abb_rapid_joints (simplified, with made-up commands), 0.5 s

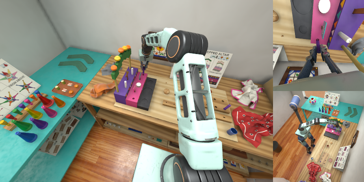R joints -18 55 15 63 -18 48 12, 673 310 174, 25 11 -96, -40 92 0, 15. Torso joints 441. Base. Camera -8 158 750, 59 19 -79, 30 -95 0
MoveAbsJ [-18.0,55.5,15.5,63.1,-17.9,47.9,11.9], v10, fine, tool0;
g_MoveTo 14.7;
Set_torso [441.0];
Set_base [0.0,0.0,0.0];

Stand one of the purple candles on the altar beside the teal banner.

MoveAbsJ [-17.8,56.3,15.8,63.5,-18.4,46.5,12.2], v20, fine, tool0;
g_MoveTo 0.0;
Set_torso [441.9];
Set_base [0.0,-0.2,0.0];
